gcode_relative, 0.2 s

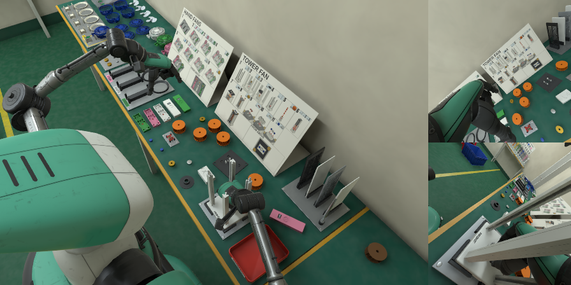R 416 1 51, 16 0 -99, 5 100 1, 14, tips 18 26 124, 15 66 125, 7 43 68, -10 40 61, -21 40 55. L 455 362 332, 1 0 -100, -99 17 -1, 68, tips 15 11 123, 15 -101 125, 6 -43 75, -10 -40 67, -21 -39 61. Base. Camera 102 -333 985, 38 48 -79, 76 -65 -4

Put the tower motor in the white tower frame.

T1 G91 G1 X-0.6 Y-0.1 Z2.6 A0.0 B0.0 C0.0 S14.1
T1 M100 (thumb) -0.6 -14.7 3.6
T1 M100 (index) -2.1 14.5 3.7
T2 G91 G1 X-5.0 Y-14.0 Z-20.7 A0.5 B-0.4 C-7.1 S50.8
T2 M100 (thumb) 0.0 -8.8 0.3
T2 M100 (index) 0.0 8.2 0.2
